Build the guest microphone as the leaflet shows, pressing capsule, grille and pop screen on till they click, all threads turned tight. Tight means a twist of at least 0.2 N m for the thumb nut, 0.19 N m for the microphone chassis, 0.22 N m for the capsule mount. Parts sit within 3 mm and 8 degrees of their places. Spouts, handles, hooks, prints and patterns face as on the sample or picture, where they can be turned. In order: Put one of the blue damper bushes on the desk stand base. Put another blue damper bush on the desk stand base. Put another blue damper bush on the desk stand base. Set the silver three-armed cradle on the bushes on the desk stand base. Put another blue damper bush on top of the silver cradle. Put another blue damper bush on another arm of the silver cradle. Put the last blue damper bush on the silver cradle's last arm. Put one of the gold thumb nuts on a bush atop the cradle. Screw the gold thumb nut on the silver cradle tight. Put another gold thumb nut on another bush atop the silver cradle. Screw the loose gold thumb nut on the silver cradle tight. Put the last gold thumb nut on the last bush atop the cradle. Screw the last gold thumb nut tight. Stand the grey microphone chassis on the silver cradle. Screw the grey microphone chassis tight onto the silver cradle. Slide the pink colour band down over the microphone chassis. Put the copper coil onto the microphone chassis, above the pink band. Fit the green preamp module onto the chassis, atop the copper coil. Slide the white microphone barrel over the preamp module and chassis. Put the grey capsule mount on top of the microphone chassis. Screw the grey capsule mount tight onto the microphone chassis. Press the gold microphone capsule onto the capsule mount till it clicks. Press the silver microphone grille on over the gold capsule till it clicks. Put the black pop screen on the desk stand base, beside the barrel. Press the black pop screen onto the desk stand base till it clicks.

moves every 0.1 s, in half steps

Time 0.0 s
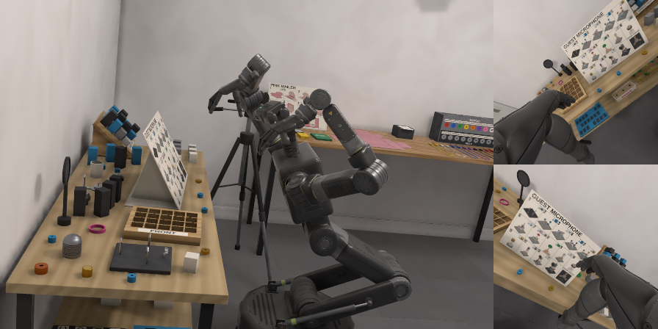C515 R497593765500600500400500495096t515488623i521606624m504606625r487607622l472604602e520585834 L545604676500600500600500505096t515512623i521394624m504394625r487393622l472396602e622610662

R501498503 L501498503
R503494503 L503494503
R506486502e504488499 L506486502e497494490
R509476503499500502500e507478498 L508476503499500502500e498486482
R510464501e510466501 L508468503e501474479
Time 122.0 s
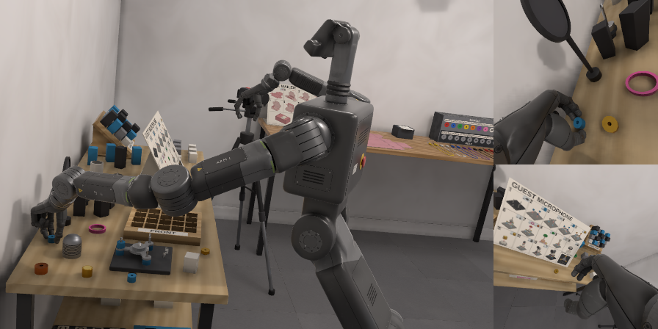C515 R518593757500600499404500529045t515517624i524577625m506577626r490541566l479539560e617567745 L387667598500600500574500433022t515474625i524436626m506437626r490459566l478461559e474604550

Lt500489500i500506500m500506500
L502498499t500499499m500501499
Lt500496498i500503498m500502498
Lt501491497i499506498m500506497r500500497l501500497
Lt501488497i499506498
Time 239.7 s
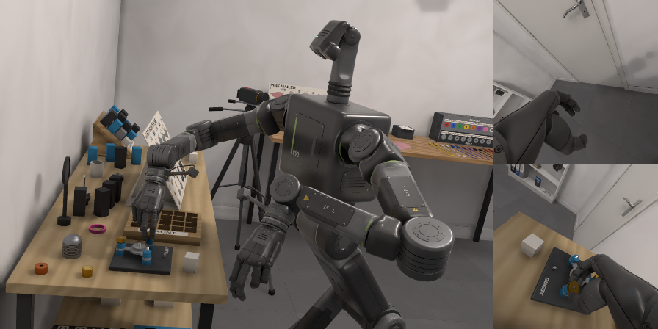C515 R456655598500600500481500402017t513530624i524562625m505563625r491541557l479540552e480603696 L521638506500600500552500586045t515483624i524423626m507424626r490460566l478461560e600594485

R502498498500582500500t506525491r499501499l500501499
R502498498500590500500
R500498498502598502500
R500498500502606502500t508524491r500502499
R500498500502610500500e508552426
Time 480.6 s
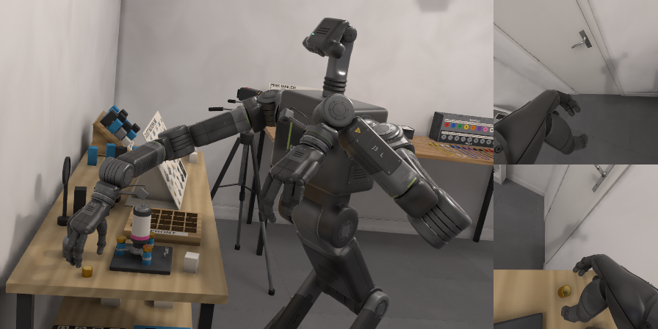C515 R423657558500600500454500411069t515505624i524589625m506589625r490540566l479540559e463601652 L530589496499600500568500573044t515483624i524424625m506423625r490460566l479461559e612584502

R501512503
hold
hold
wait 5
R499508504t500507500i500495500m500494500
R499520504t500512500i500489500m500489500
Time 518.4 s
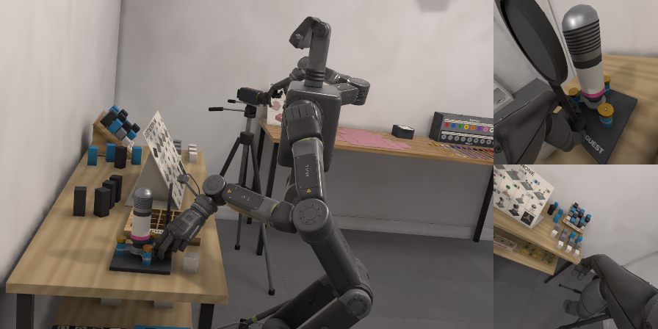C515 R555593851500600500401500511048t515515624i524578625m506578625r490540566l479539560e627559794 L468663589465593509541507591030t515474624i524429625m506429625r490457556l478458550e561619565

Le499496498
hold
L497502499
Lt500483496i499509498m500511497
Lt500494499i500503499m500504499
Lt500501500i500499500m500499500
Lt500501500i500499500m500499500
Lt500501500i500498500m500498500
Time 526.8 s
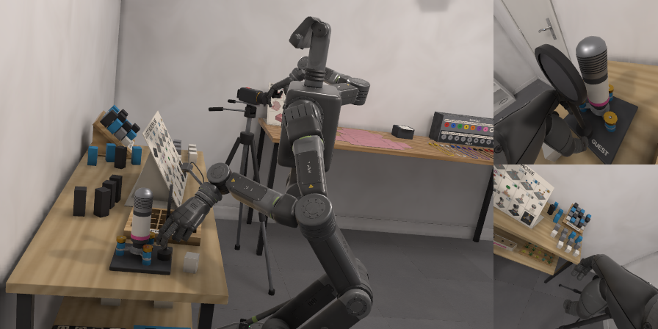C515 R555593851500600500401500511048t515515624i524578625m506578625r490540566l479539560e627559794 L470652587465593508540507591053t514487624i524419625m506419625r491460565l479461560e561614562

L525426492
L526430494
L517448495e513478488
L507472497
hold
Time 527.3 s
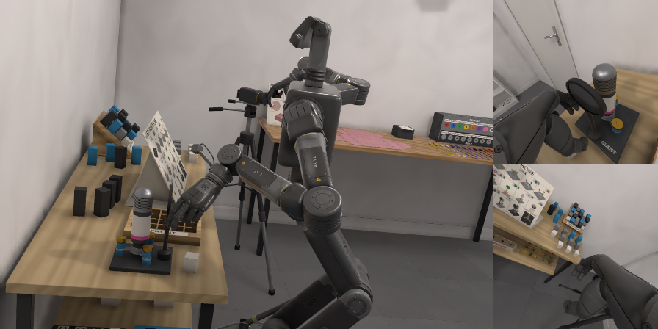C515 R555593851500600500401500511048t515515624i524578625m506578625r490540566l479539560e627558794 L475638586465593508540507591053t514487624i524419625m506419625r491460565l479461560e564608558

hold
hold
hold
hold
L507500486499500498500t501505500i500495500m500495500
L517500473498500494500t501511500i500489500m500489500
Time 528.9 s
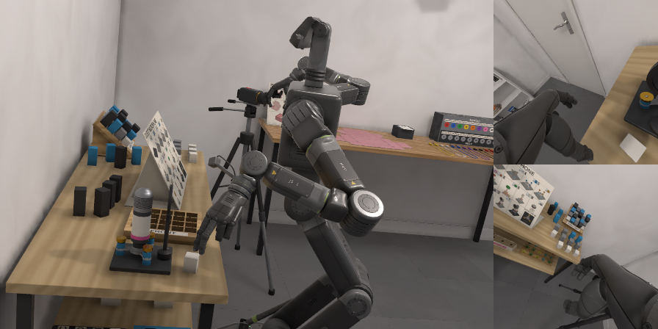C515 R555593851500600500401500511048t515515624i524578625m506578625r490540566l479539560e627558794 L498639559485599504541503591090t515506624i524400625m507401625r491460565l479461560e591611571

L508500484
hold
hold
hold
hold
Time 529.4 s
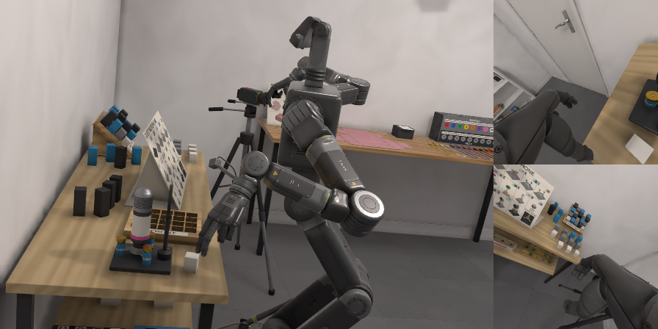C515 R555593851500600500401500511048t515515624i524578625m506578625r490540566l479539560e627558794 L499638557486599503541503591090t515506624i524400625m507401625r491460565l479461560e592611571

hold
hold
hold
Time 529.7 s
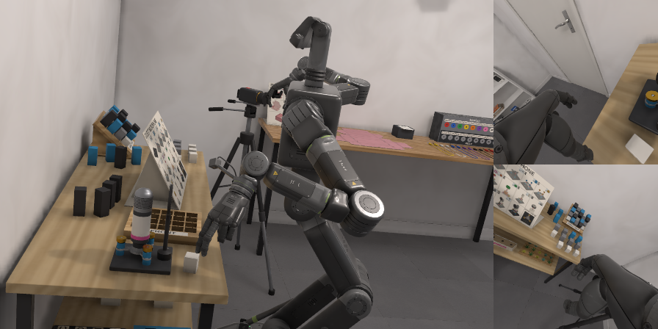C515 R555593851500600500401500511048t515515624i524578625m506578625r490540566l479539560e627558794 L499638558486599503541503591090t515506624i524400625m507401625r491460565l479461560e592611571

hold
hold
hold
hold
hold
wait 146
done
